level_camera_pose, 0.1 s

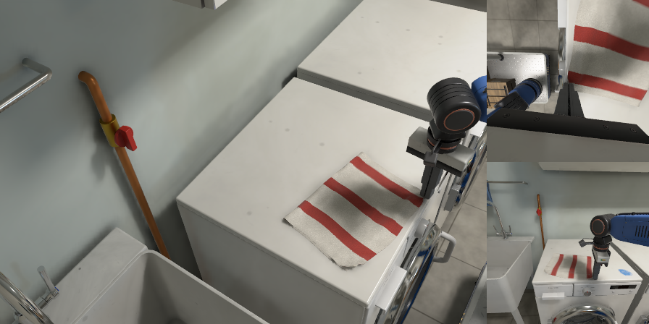R 356 914 714, 0 100 0, -73 0 68, 2. Camera 939, -7 73 68, 99 10 0
R589729428500600500427500568002

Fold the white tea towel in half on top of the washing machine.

R589730429500600500426500568000
